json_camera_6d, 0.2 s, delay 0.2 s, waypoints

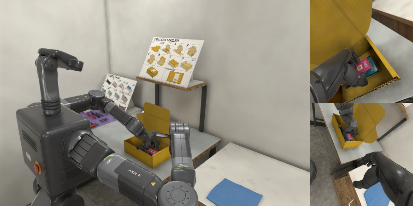R 84 252 969, 0 94 34, 10 -34 94, 68, tips 15 5 125, 21 88 126, 4 89 126, -12 89 122, -27 89 109. L -19 278 1250, 0 94 34, -71 24 -67, 22, tips 16 -21 106, 17 -72 107, 6 -44 64, -10 -42 57, -22 -41 52. Base. Camera 720, 0 -94 -34
{"right": {"position": [0.084, 0.252, 0.969], "rotation": [-0.995, -0.034, 0.099, 0.104, -0.336, 0.936], "gripper": 0.068, "thumb": [0.015, 0.005, 0.125], "index": [0.021, 0.088, 0.126], "middle": [0.004, 0.089, 0.126], "ring": [-0.012, 0.089, 0.122], "little": [-0.027, 0.089, 0.109]}, "left": {"position": [-0.019, 0.278, 1.250], "rotation": [0.708, 0.244, -0.663, -0.706, 0.239, -0.666], "gripper": 0.022, "thumb": [0.016, -0.021, 0.106], "index": [0.017, -0.072, 0.107], "middle": [0.006, -0.044, 0.064], "ring": [-0.010, -0.042, 0.057], "little": [-0.022, -0.041, 0.052]}, "base": [0.000, 0.000, 0.000]}

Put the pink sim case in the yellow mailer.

{"right": {"position": [0.084, 0.252, 0.968], "rotation": [-0.995, -0.030, 0.093, 0.097, -0.340, 0.935], "gripper": 0.068, "thumb": [0.015, 0.005, 0.125], "index": [0.021, 0.088, 0.126], "middle": [0.004, 0.089, 0.126], "ring": [-0.012, 0.088, 0.122], "little": [-0.028, 0.090, 0.109]}, "left": {"position": [-0.019, 0.287, 1.253], "rotation": [0.717, 0.236, -0.655, -0.697, 0.244, -0.675], "gripper": 0.020, "thumb": [0.016, -0.022, 0.106], "index": [0.017, -0.071, 0.107], "middle": [0.006, -0.045, 0.064], "ring": [-0.010, -0.042, 0.057], "little": [-0.021, -0.040, 0.052]}, "base": [0.000, 0.000, 0.000]}
